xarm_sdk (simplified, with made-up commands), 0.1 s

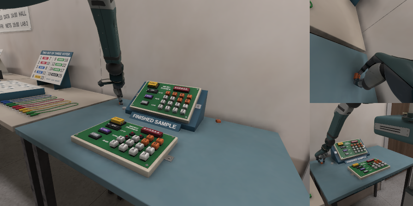R 640 356 16, 18 -14 -97, 67 75 2, 7, tips 15 31 125, 15 61 125, 6 44 73. Base. Camera 22 -249 272, 82 50 -29, 53 -85 5
arm.set_servo_cartesian([640.1, 355.8, 15.9, 179.1, 13.5, 138.1])
arm.set_gripper_position(61)
arm.move_thumb(14.7, 30.7, 124.5)
arm.move_index(15.4, 61.2, 125.3)
arm.move_middle(6.2, 44.1, 72.9)
base.move(0.0, 0.0, 0.0)

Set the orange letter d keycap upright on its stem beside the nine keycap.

arm.set_servo_cartesian([640.3, 354.3, 15.3, 179.6, -1.1, 118.5])
arm.set_gripper_position(42)
arm.move_thumb(15.3, 32.2, 123.6)
arm.move_index(15.4, 60.2, 124.8)
arm.move_middle(6.1, 43.9, 72.6)
base.move(-0.1, 0.0, 0.0)
